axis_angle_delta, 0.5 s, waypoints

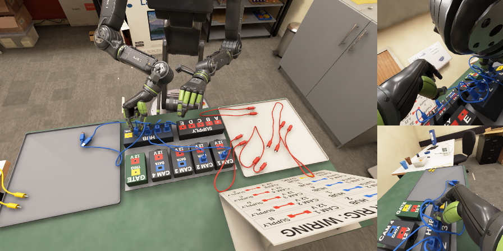R 595 -118 86, 74 9 -67, 13 -99 1, 5, tips 15 30 124, 17 55 126, 6 45 63, -10 43 56, -22 41 51. L 562 46 148, 78 -21 -60, -55 23 -80, 12, tips 15 -27 124, 15 -66 125, 6 -43 74, -10 -41 66, -21 -39 59. Base. Camera 937 68 625, -57 1 -82, -6 100 5

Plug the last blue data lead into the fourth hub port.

right position: 0.0 0.0 -0.7; rotation: -0.13 0.97 0.19 0.6; gripper: 0.0; thumb: 0.1 1.9 -0.6; index: 0.3 -2.1 -0.9; middle: 0.0 0.0 0.0; ring: 0.0 0.0 -0.1; little: 0.1 -0.1 0.1
left position: 0.1 0.0 0.0; gripper: 1.3; thumb: 0.0 0.0 0.0; index: 0.0 0.0 0.0; middle: 0.0 0.0 0.0; ring: 0.0 0.0 -0.1; little: 0.1 0.1 -0.1
base: 0.0 0.0 0.0
